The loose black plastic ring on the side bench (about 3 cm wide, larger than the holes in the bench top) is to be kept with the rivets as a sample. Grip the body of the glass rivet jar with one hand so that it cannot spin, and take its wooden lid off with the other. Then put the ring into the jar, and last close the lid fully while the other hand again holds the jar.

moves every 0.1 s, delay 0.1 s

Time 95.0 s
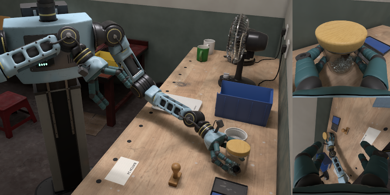C529 R478604451566571475426567495093t518445631i519554631m481554631r481446631e375584432 L581668445556526422419499441070t518543631i519456631m481456631r481543631e497644543

L498499501
L498500501
L498501501
L498502501
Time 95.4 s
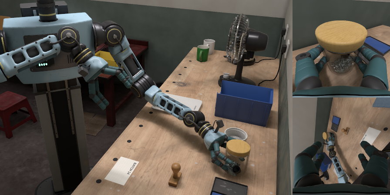C529 R478604451566571475426567495093t518445631i519554631m481554631r481446631e375584432 L581668445556526422419499441070t518543631i519456631m481456631r481543631e497644543

L499498501
hold
hold
L498498501
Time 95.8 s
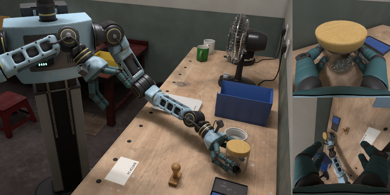C529 R478605451566571475426567495093t518445631i519554631m481554631r481446631e375584432 L581668445556527422419499441070t518543631i519456631m481456631r481543631e497644543

hold
hold
hold
hold
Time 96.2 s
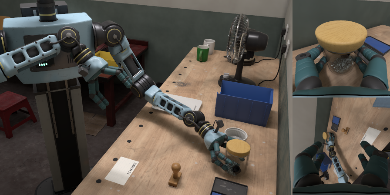C529 R478604451566571475426567495093t518445631i519554631m481554631r481446631e375584432 L581668445556526422419499441070t518543631i519456631m481456631r481543631e497644543

hold
Lt500480498i501532495m501532495r501468495
Lt500499500i500499500m500499500r500499500
Lt500502500i500498500m500498500r500502500
